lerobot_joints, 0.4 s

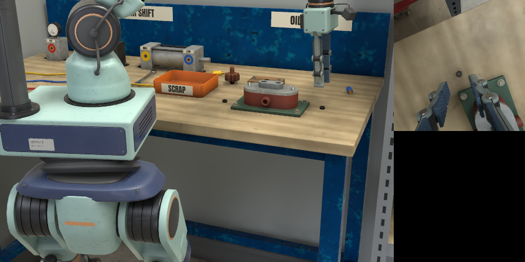R joints 73 47 32 79 -30 60 -101, 379 -486 89, -1 -7 -100, -92 39 -2, 36. Torso joints 357. Camera -1048 -367 487, 92 14 -36, 14 -99 -2
{"j1.pos": 72.5, "j2.pos": 46.5, "j3.pos": 31.8, "j4.pos": 79.3, "j5.pos": -30.0, "j6.pos": 59.6, "j7.pos": -101.5, "grip.pos": 26, "t1.pos": 357.1}

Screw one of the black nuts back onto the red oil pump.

{"j1.pos": 73.6, "j2.pos": 52.3, "j3.pos": 31.5, "j4.pos": 75.9, "j5.pos": -28.3, "j6.pos": 58.9, "j7.pos": -103.2, "grip.pos": 26, "t1.pos": 357.2}
